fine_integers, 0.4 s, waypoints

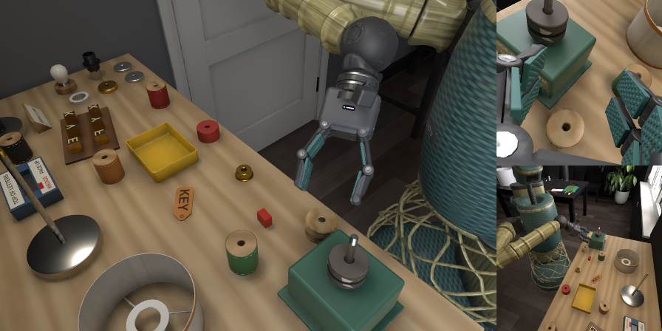R 441 278 139, 24 76 -60, 95 -30 0, 71. Camera 495 659 547, 12 -71 -69, -99 -11 -6
44100,27827,13878,-19556,-14280,-9668,7098

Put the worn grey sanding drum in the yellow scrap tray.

41088,35830,18753,-19417,-14176,-9795,7098
